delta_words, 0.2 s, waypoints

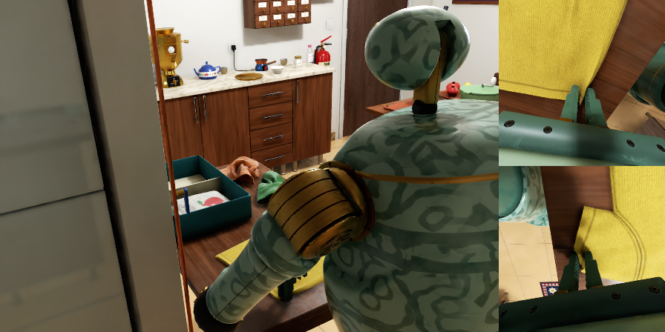R 312 726 1003, -1 100 0, -65 0 76, 11. L 56 726 892, 1 100 0, 64 0 -77, 12. Base. Camera 1520, -2 38 92, 100 5 0

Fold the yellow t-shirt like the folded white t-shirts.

R left 3 down 2 away 4 tipaway 0 close 5 L left 4 down 2 away 4 ccw 1 close 6 B500500500
